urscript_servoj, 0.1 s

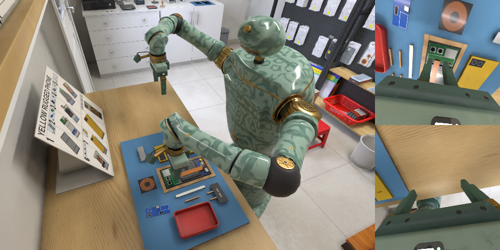R joints 140 51 -105 113 -103 113 -157, 467 -228 149, 0 0 -100, 0 -100 0, 110. L joints 116 40 -96 100 132 -108 95, 541 181 50, 0 0 -100, 0 -100 0, 26. Torso joints 189. Base. Camera 686 597 667, -30 -68 -67, -92 38 3
servoj([2.4383, 0.8829, -1.8312, 1.9806, -1.8001, 1.9777, -2.7335]) # right
rq_move(0) # right
servoj([2.0204, 0.6895, -1.6722, 1.7505, 2.3106, -1.8870, 1.6588]) # left
rq_move(194) # left
set_torso([0.189])
set_base([0.000, 0.000, 0.0000])

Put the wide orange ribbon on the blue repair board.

servoj([1.9979, 0.6904, -1.6742, 1.7570, 2.2809, -1.8680, 1.6554]) # left
set_base([0.000, 0.000, -0.0001])
